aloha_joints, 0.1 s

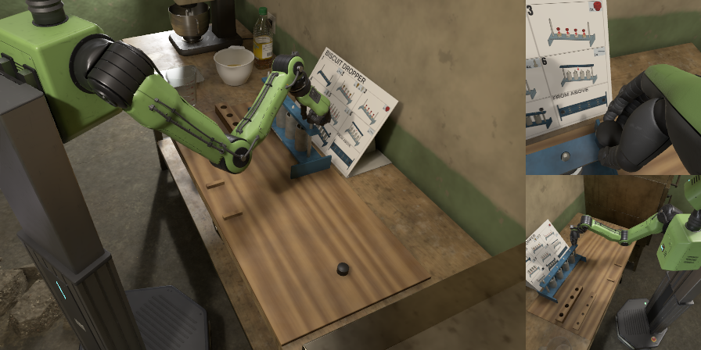R joints 30 19 95 -100 72, 599 -318 224, 23 29 -93, 34 -92 -20, 28, tips 13 25 125, 24 68 126, 7 68 125, -10 40 58. Torso joints 887. Base. Camera -378 -855 969, 60 45 -66, 60 -80 0
[0.519, 0.329, 1.653, -1.746, 1.255, 0.29, 0.013, 0.025, 0.125, 0.024, 0.068, 0.126, 0.007, 0.068, 0.125, -0.010, 0.040, 0.058, 0.887, 0.000, 0.000, 0.000]

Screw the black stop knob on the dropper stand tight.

[0.521, 0.328, 1.648, -1.753, 1.308, 0.32, 0.013, 0.024, 0.125, 0.024, 0.071, 0.126, 0.007, 0.070, 0.124, -0.010, 0.040, 0.059, 0.887, 0.000, 0.000, 0.000]
